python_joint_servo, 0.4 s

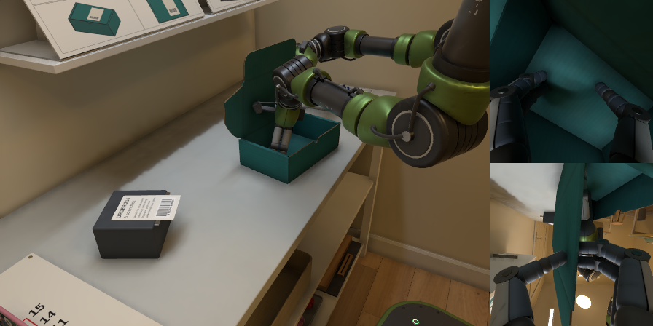R joints 5 18 69 82 -71 156, 579 -40 944, -25 90 -37, -92 -34 -21, 11, tips 0 -13 124, 12 15 127, -12 13 127. L joints -19 3 90 20 -58 131, 531 58 801, 14 12 -98, 53 -85 -3, 72, tips 0 45 145, 12 -44 147, -12 -44 147. Torso joints 672. Base. Camera -5 747 1289, 59 -62 -51, -74 -67 -4
right.servo_j([0.086, 0.314, 1.202, 1.430, -1.235, 2.723])
right.gripper.move(0.011)
right.move_thumb(0.000, -0.013, 0.124)
right.move_index(0.012, 0.015, 0.127)
right.move_middle(-0.012, 0.013, 0.127)
left.servo_j([-0.325, 0.060, 1.564, 0.346, -1.019, 2.293])
left.gripper.move(0.072)
left.move_thumb(0.000, 0.045, 0.145)
left.move_index(0.012, -0.044, 0.147)
left.move_middle(-0.012, -0.044, 0.147)
torso.move(0.672)
base.move(0.000, 0.000, 0.000)

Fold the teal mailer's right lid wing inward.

right.servo_j([0.065, 0.281, 1.227, 1.455, -1.136, 2.732])
right.gripper.move(0.000)
right.move_thumb(0.000, -0.003, 0.122)
right.move_index(0.012, 0.003, 0.123)
right.move_middle(-0.012, 0.004, 0.125)
left.servo_j([-0.322, 0.061, 1.534, 0.358, -0.996, 2.279])
left.gripper.move(0.074)
left.move_thumb(0.000, 0.050, 0.145)
left.move_middle(-0.012, -0.039, 0.148)
torso.move(0.671)
